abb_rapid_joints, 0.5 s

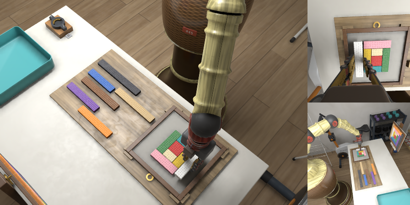R joints -18 49 29 65 0 36 36, 683 208 71, 0 0 -100, -31 -95 0, 28. Torso joints 376. Base. Camera 1104 232 1093, -48 -19 -86, -42 90 3
MoveAbsJ [-17.6,49.1,28.8,65.4,0.0,36.2,35.7], vmax, fine, tool0;
g_MoveTo 28.5;
Set_torso [376.0];
Set_base [0.0,0.0,0.0];

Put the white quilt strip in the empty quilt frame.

MoveAbsJ [-17.8,49.5,28.7,65.0,0.0,36.2,36.4], vmax, fine, tool0;
g_MoveTo 20.9;
Set_base [0.0,0.1,0.0];
